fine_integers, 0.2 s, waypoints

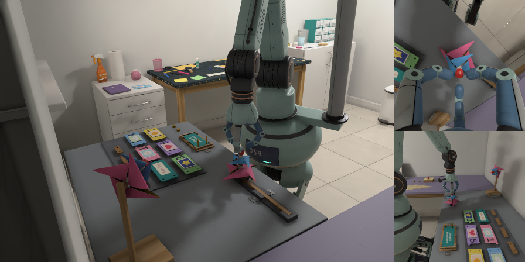R 292 66 891, 1 1 -100, 20 98 1, 28, tips 0 -22 132, 19 11 132, -19 11 132. Base. Camera 959 472 1301, -69 -60 -41, -64 77 -4
29241,6579,89062,3129,31158,105,2807,0,-2175,13188,1923,1077,13234,-1928,1123,13208,0,0,0

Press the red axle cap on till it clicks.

29240,6576,89044,3132,31168,102,1696,0,-1515,13237,1346,760,13285,-1351,807,13259,-15,4,0
